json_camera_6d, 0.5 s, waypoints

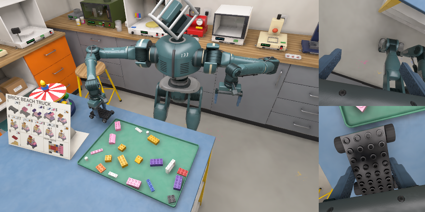R -361 41 1258, 5 75 66, -41 61 -67, 63. L 381 -20 1152, 5 76 65, -97 -13 23, 110. Base. Camera 906, -5 -75 -66
{"right": {"position": [-0.361, 0.041, 1.258], "rotation": [0.909, 0.239, -0.341, -0.414, 0.614, -0.672], "gripper": 0.063}, "left": {"position": [0.381, -0.020, 1.152], "rotation": [-0.254, 0.641, -0.724, -0.966, -0.127, 0.227], "gripper": 0.110}, "base": [0.000, 0.000, 0.000]}

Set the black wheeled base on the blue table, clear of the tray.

{"right": {"position": [-0.393, 0.056, 1.297], "rotation": [0.909, 0.243, -0.339, -0.414, 0.614, -0.671], "gripper": 0.052}, "left": {"position": [0.381, -0.020, 1.152], "rotation": [-0.253, 0.644, -0.722, -0.966, -0.131, 0.222], "gripper": 0.110}, "base": [0.000, 0.000, 0.000]}
